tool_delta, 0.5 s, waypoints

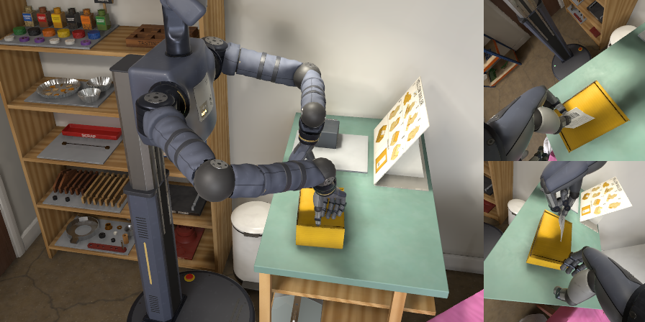R 210 949 1180, -7 99 -12, 48 14 87, 34, tips 15 22 124, 21 71 125, 4 72 125, -13 72 122, -28 75 109. L 199 915 1344, 49 87 -8, 86 -50 -13, 0, tips 15 -43 124, 16 -54 125, 7 -45 63, -10 -43 56, -22 -42 51. Base. Camera 1951, -1 54 84, 100 2 0

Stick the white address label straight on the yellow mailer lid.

R500500500500500500499t500500500i500500500m500500500r500500500l500500500 L503502540488500500501t502490496i501508497m500500500r500500500l501501501
